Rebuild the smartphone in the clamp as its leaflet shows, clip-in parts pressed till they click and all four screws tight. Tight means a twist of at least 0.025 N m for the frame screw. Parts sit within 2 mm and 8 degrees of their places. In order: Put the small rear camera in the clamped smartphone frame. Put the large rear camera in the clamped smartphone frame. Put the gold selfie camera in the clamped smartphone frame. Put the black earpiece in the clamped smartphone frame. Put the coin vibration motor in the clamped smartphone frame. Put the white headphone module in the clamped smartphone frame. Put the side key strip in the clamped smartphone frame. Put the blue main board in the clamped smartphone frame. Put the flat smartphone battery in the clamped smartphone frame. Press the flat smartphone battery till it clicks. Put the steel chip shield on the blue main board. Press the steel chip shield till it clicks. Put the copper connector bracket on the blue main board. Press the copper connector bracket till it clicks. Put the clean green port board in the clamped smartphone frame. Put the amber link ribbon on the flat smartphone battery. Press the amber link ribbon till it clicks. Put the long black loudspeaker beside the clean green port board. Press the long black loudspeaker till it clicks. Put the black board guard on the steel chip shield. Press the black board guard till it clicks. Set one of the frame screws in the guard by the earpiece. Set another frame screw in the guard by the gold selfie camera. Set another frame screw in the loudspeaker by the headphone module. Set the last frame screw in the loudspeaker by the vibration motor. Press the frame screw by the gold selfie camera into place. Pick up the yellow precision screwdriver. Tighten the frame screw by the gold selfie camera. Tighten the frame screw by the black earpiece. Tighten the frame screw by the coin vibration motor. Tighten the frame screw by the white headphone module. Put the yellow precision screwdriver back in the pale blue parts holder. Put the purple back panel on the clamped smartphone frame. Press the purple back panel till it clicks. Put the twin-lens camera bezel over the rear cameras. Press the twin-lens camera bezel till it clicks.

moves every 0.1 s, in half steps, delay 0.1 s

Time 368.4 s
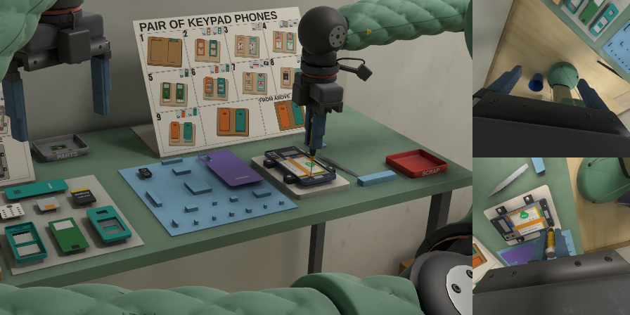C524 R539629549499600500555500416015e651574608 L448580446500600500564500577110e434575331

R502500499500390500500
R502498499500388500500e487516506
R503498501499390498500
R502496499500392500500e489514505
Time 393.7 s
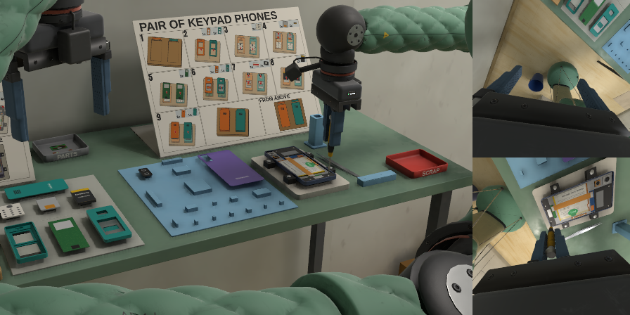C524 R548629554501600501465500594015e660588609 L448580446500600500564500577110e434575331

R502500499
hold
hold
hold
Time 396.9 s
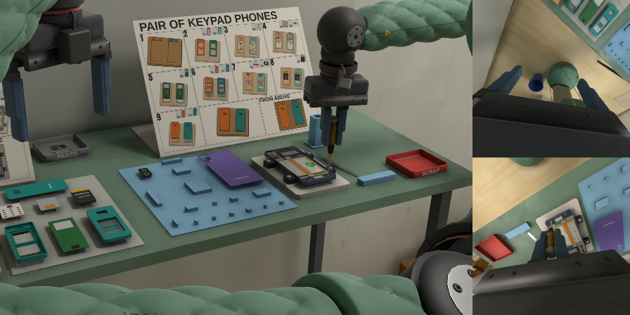C524 R548629554500600501400500499015e663574605 L448580446500600500564500577110e434575331

R502504499501610502500
R502504499501580502500e497490499
R502504499500534500500
R502504499500508500500
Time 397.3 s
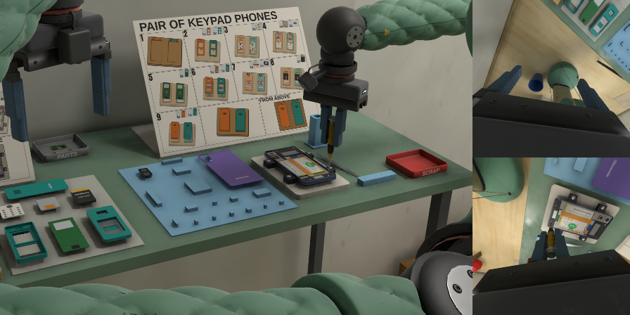C524 R548629554500600501420500560015e663571604 L448580446500600500564500577110e434575331

hold
hold
R503498501
R503494501501492502500
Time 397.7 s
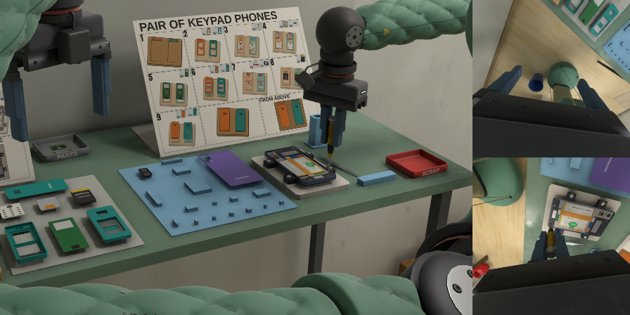C524 R548629554500600501420500561015e663571604 L448580446500600500564500577110e434575331

R502494499501454502500
R502494499500412500500e494510505
R502496499500396500500
R502496499500392500500e496514506
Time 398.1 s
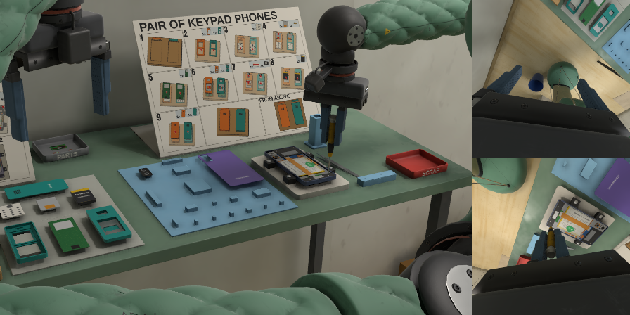C524 R548629554500600501402499519015e664573605 L448580446500600500564500577110e434575331

R504500498500392500500
R501498497500388500500e494512505
R501498497500388500500
R502496499500390500500e494512505
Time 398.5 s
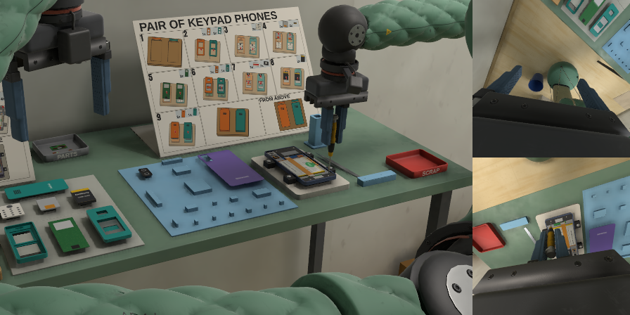C524 R548629554499600500419499441015e664576606 L449580446500600500564500577110e434575331

R502498499500390500500
R504498498500392500500e491512504
R504498498500390500500
R501498497500388500500e489512505
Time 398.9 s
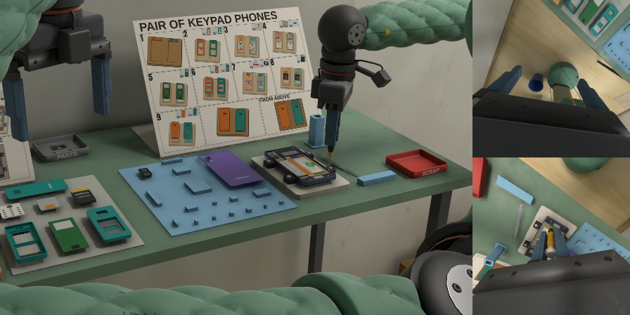C524 R549629554499600500490500401015e664579606 L448580446500600500564500577110e434575331

R501498497500388500500
R502498499500392500500e489512505
R503498501499392498500
R504498498499390498500e487512506
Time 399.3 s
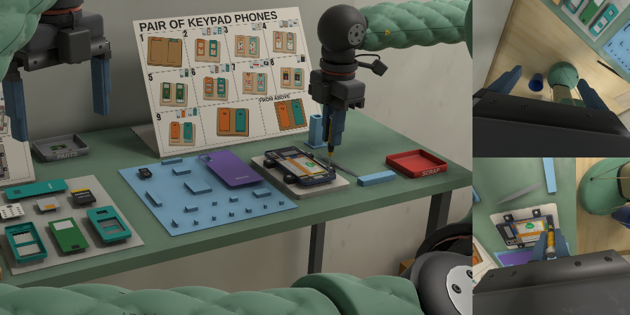C524 R548629554500600499567500426015e662582607 L448580446500600500564500577110e434575331

R504498498500390500500
R502498499500392500500e491506504
R502498499500390500500
R502496499500392500500
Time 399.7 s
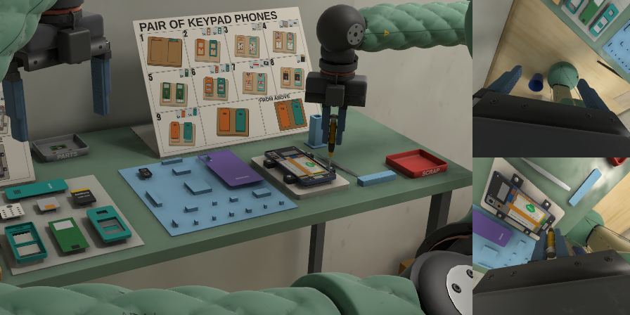C524 R549629554501600499600499501015e662584608 L449580446500600500564500577110e434575331

R502498499500392500500e489514505
R502498499500390500500
R502498499499392498500e486508504
R502498499500392500500
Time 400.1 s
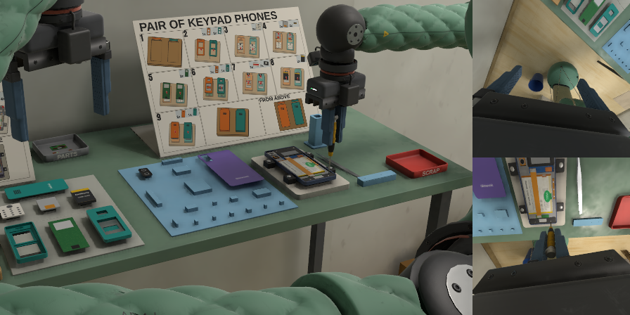C524 R549629554501600500565499576015e661586609 L448580446500600500564500577110e434575331

R500498500500392500500e491510504
R502498499500392500500
R501496497500392500500e493506503
R502498499500422500500
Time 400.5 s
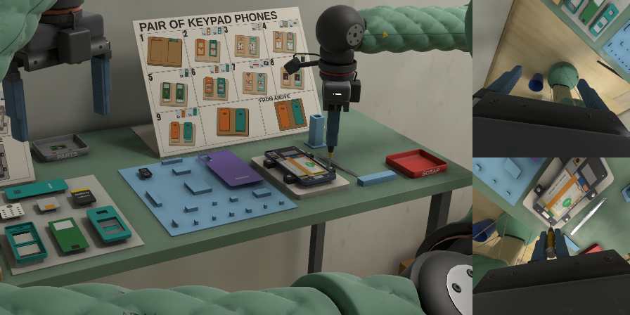C524 R549629554501600501489499599015e660588609 L448580446500600500564500577110e434575331

R502498499502468499500
hold
R502498499500500500500
R502498499
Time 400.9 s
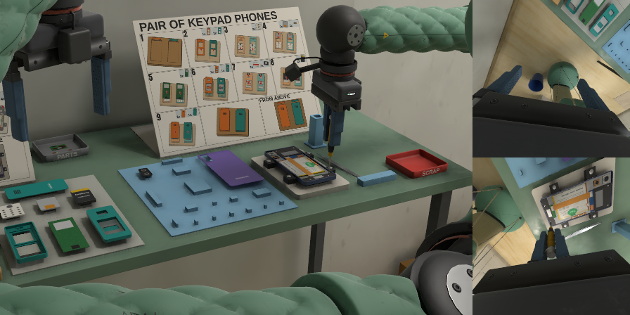C524 R549629554501600502465499594015e660588609 L448580446500600500564500577110e434575331

hold
R501500497
hold
R502502499498498501500
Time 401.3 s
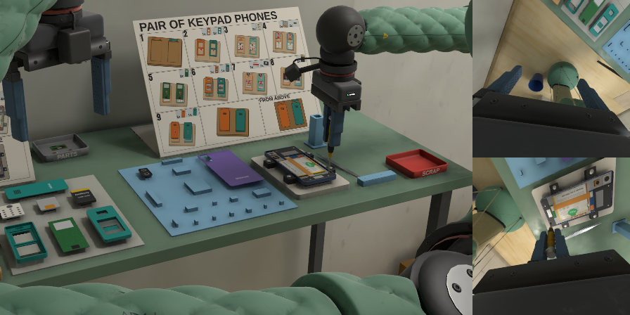C524 R548629554501600501465499594015e660588609 L448580446500600500564500577110e434575331

hold
R502500499500500500500
hold
hold
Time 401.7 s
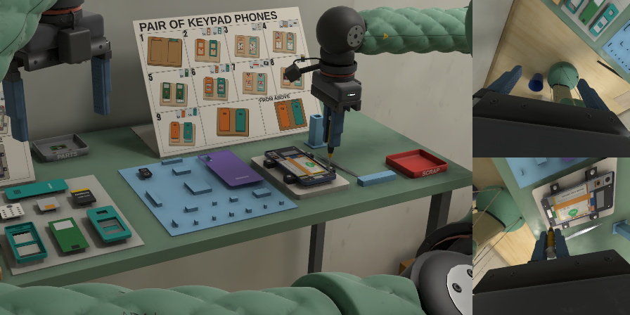C524 R548629554501600501464499593015e660589609 L449580446500600500564500577110e434575331

R502502499
R502504499500508500500
R502506499500548500500
R502506499500588500500e496494500
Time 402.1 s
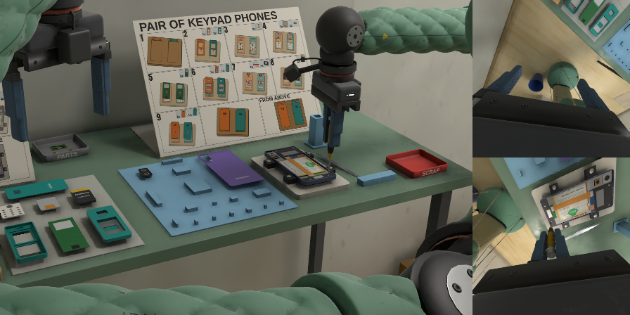C524 R548629554501600501488499599015e660589609 L449580446500600500564500577110e434575331

R502506499500606500500
R504506498500612500500
R504506498500610500500e500496500
R502506499500612500500
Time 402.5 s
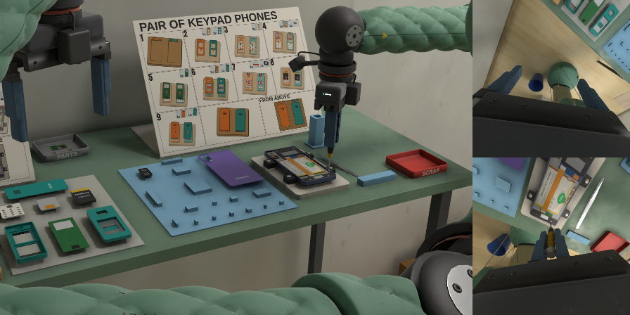C524 R548629554501600500557499582015e660586609 L448580446500600500564500577110e434575331

R502506499500612500500e497492499
R502506499500610500500
R504506498500610500500e502494499
R504506498498612501500
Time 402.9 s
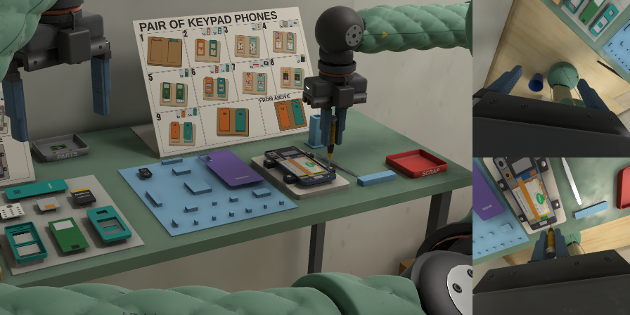C524 R548629554501600499599499513015e661584608 L448580446500600500564500577110e434575331

R502506499498612501500e504494498
R503506501500614500500
R502506499500612500500
R502506499500610500500e499490498
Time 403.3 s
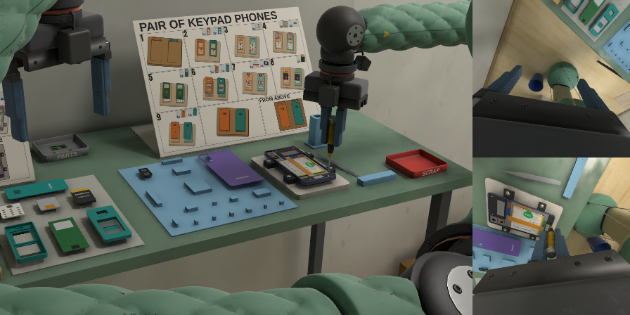C524 R548629554500600498576499435015e663583607 L448580446500600500564500577110e434575331

R502506499500612500500
R502506499500612500500
R502504499500610500500e497490499
R502504499500610500500
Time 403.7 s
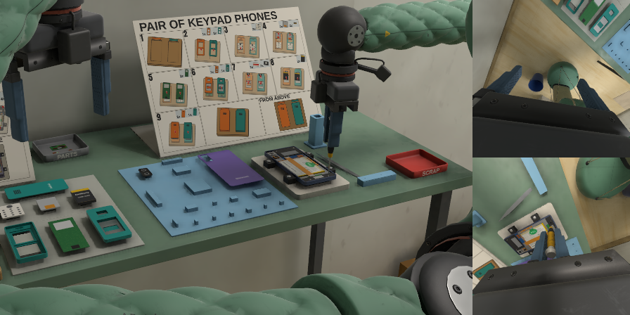C524 R548629554499600499492499400015e663580607 L448580446500600500564500577110e434575331

R502506499501612502500
R502506499501612502500e495488498
R502504499500612500500
R502504499500610500500
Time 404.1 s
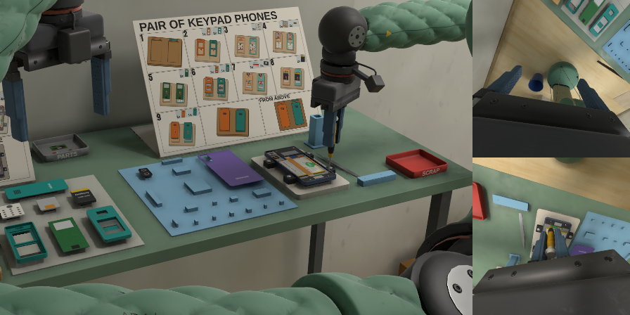C524 R548630554499600501427499431015e663577606 L449580446500600500564500577110e434575331

R502504499500612500500e493488499
R502504499500612500500
R504504498501610502500e495488498
R502504499501612502500
